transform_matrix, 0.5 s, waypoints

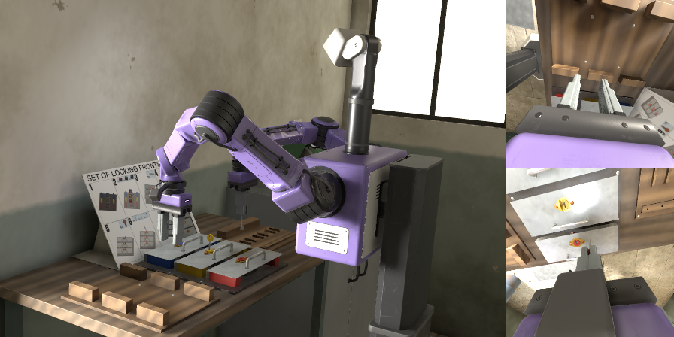R 423 -87 171, -3 -1 -100, -4 -100 1, 3. L 450 240 158, 0 0 -100, 100 -5 0, 36. Base. Camera -502 1572 667, 47 -86 -19, -87 -48 6
right matrix: 0.999 -0.036 -0.030 0.423 -0.037 -0.999 -0.009 -0.087 -0.030 0.010 -1.000 0.171; gripper: 0.003
left matrix: 0.046 0.999 0.002 0.450 0.999 -0.046 0.000 0.240 0.000 0.002 -1.000 0.158; gripper: 0.036
base: 0.000 0.000 0.000

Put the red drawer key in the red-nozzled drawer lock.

right matrix: 0.999 -0.036 -0.036 0.393 -0.036 -0.999 -0.002 -0.038 -0.036 0.003 -0.999 0.113; gripper: 0.000
left matrix: 0.045 0.999 0.002 0.450 0.999 -0.045 -0.001 0.240 -0.001 0.002 -1.000 0.158
